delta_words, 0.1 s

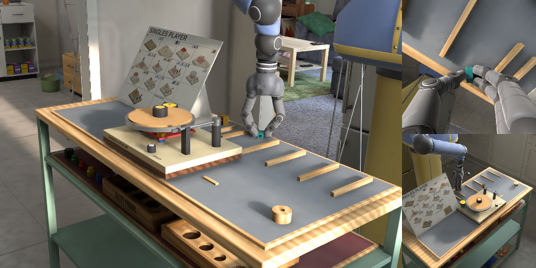R 195 468 1379, 0 100 1, -94 -1 35, 14, tips 0 -17 177, 15 17 179, -15 21 180. Base. Camera 500, 1 33 94, 100 -3 0

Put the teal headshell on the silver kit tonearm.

R right 2 up 6 near 1 tipaway 0 close 14t500499500i500499500m500495499 B500500500
